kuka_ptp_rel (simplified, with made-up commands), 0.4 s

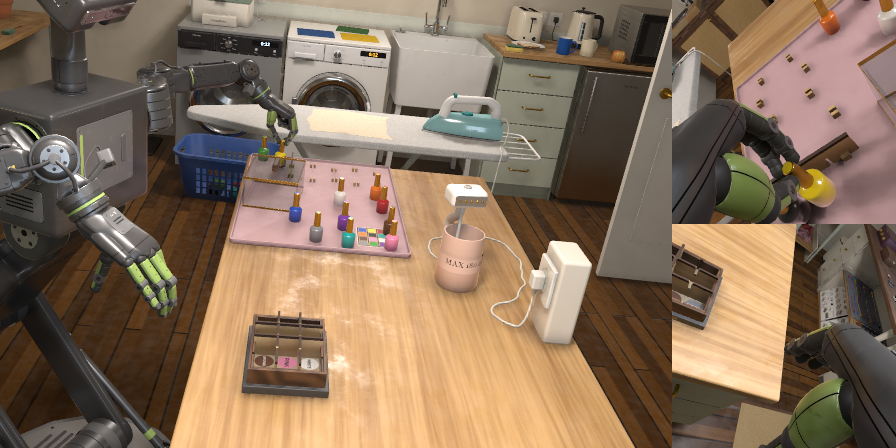R joints 141 86 -120 131 84 -73 39, 385 -311 1059, 1 0 -100, 99 15 1, 96, tips 15 -12 123, 21 106 124, 4 106 125, -13 107 122, -28 104 102. L joints 100 126 -93 62 112 -61 -48, 103 792 944, 7 3 -100, -92 -39 -8, 5, tips 14 -39 122, 24 -61 125, 6 -56 122, -10 -41 59, -21 -40 54. Torso joints 397. Base. Camera 957 -1091 1626, -30 86 -41, 92 37 11

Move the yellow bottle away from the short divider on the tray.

L: PTP_REL {A1 -0.22, A2 0.02, A3 0.36, A4 0.10, A5 -0.06, A6 -0.17, A7 0.17}
L: GRIP(0.0)
L: SET_thumb({thumb_x 0.2, thumb_y -1.6, thumb_z -0.1})
L: SET_index({index_x -0.2, index_y 2.0, index_z -0.7})
L: SET_middle({middle_x 0.0, middle_y 1.9, middle_z 0.5})
L: SET_ring({ring_x 0.1, ring_y -0.9, ring_z -2.4})
L: SET_little({little_x -0.5, little_y -1.4, little_z -2.7})
